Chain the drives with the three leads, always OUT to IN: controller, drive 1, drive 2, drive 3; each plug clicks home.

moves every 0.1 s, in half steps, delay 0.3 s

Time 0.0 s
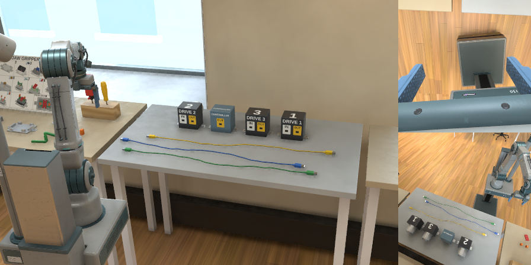C527 R372698701500600501598500481110e382623615

hold
B500500498
B500500494
B500500487
B500500480
R502500501 B500500473
B500500467
B500500461
B500500455
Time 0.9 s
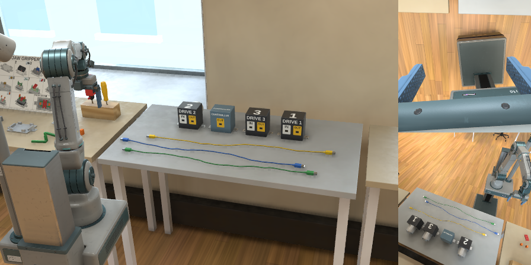C527 R375698701500600501598500479110e383623615

B500500449
B500500444
R503500499 B500500439
B500500434
B500500429
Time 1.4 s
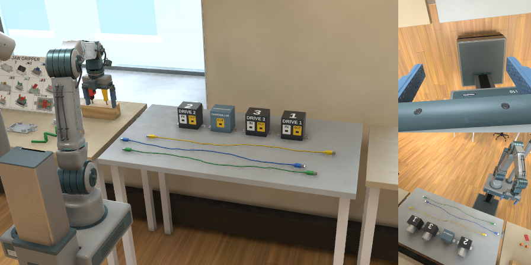C527 R394698700500600501593500463110e389623614

B500500425
B500500421
B500500418
B500500414
B500500412
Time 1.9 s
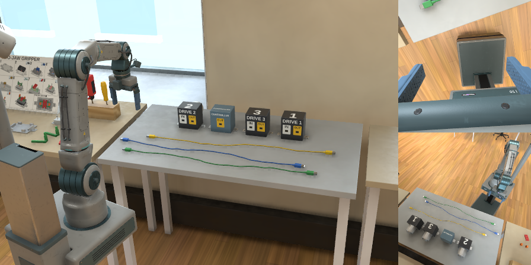C527 R419698695501600501583500445110e395623612

B500500409
B500500408
B500500407
B500500406
B500500406
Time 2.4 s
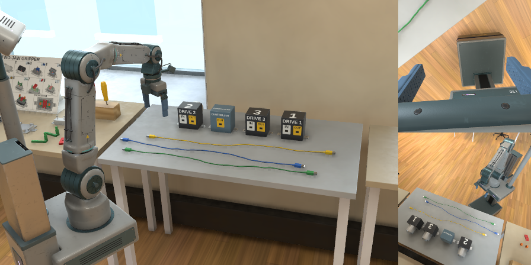C527 R451698678501600500563500423110e403623606

R501500498 B500500406
B500500407
B500500408
B500500410
B500500413
